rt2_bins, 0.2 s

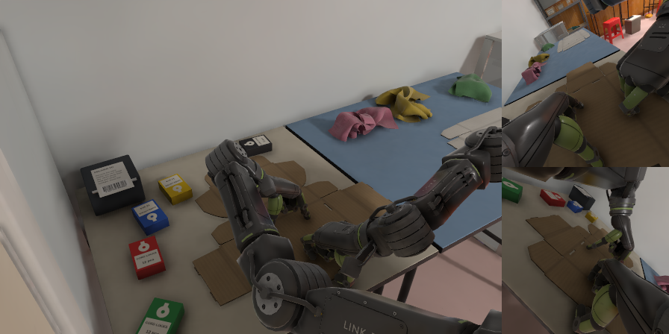R 421 120 0, 8 5 -100, 98 15 9, 32, tips 16 15 108, 16 79 109, 6 44 74, -10 40 66, -21 39 60. L 550 110 13, -22 -3 -98, -2 100 -2, 71, tips 13 13 122, 14 -100 125, 7 -44 66, -10 -42 58, -22 -41 53. Base. Camera 70 495 616, 69 -42 -59, -54 -84 -3

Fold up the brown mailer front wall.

0 131 127 128 128 128 128 169 128 128 128 128 128 128 128 128 128 128 128 128 128 128 128 128 128 128 128 128 128 105 128 130 127 128 126 126 128 128 129 128 128 129 128 129 129 128 128 128
